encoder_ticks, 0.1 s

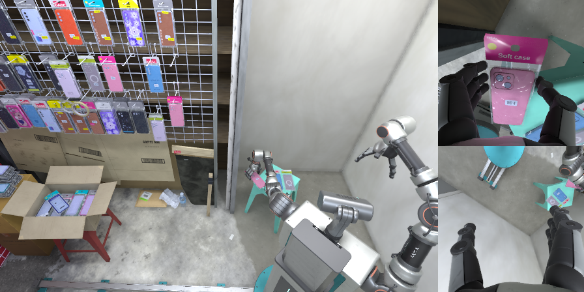R joints 154 -2 -98 61 153 -111 -19, 408 40 1165, 0 0 -100, 0 100 0, 126, tips 0 -75 145, 23 74 147, 0 74 147, -23 74 147. L joints 38 26 46 53 -14 -97 117, 435 742 450, -5 1 -100, 98 -20 -5, 82, tips 0 52 145, 23 -48 147, 0 -48 147, -23 -48 147. Torso joints 403. Base. Camera -640 -61 1995, 48 55 -68, 76 -65 0
3805,2022,930,2737,3790,785,1827,126,0,-75,145,23,74,147,0,74,147,-23,74,147,2475,2341,2570,2652,1887,940,3377,82,0,52,145,23,-48,147,0,-48,147,-23,-48,147,403,0,0,2048

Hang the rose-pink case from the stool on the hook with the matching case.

3805,2023,930,2738,3790,785,1827,126,0,-75,145,23,74,147,0,74,147,-23,74,147,2479,2330,2572,2710,1876,894,3361,56,0,37,145,23,-39,147,0,-39,147,-23,-39,147,403,0,0,2048
